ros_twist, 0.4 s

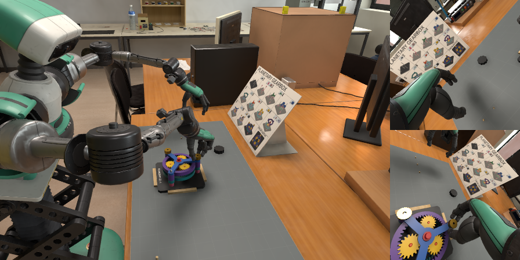R 556 1 829, 0 -1 -100, 74 67 -1, 23, tips 15 28 124, 24 66 126, 6 65 125, -10 42 58, -22 41 52. L 596 297 861, 0 0 -100, -96 28 0, 67, tips 15 -6 124, 24 -88 125, 6 -87 125, -10 -40 66, -21 -39 60. Base. Camera 401 -784 1377, 16 86 -49, 98 -17 2

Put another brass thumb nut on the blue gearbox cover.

right_twist: {linear: {x: 0.001, y: 0.001, z: 0.000}, angular: {x: -0.01, y: 0.01, z: 1.45}}
right_gripper: {position: 0.023}
right_thumb: {thumb_x: 0.000, thumb_y: 0.000, thumb_z: 0.000}
right_index: {index_x: 0.000, index_y: 0.000, index_z: 0.000}
right_middle: {middle_x: 0.000, middle_y: 0.000, middle_z: 0.000}
right_ring: {ring_x: 0.000, ring_y: -0.002, ring_z: 0.009}
right_little: {little_x: 0.001, little_y: -0.001, little_z: 0.007}
left_twist: {linear: {x: 0.000, y: 0.000, z: 0.000}, angular: {x: 0.00, y: 0.00, z: 0.00}}
left_gripper: {position: 0.066}
left_thumb: {thumb_x: 0.000, thumb_y: 0.000, thumb_z: 0.000}
left_index: {index_x: 0.000, index_y: 0.000, index_z: 0.000}
left_middle: {middle_x: 0.000, middle_y: 0.000, middle_z: 0.000}
left_ring: {ring_x: 0.000, ring_y: 0.000, ring_z: 0.000}
left_little: {little_x: 0.000, little_y: 0.000, little_z: 0.000}
cmd_vel: {linear: {x: 0.000, y: 0.000}, angular: {z: 0.000}}
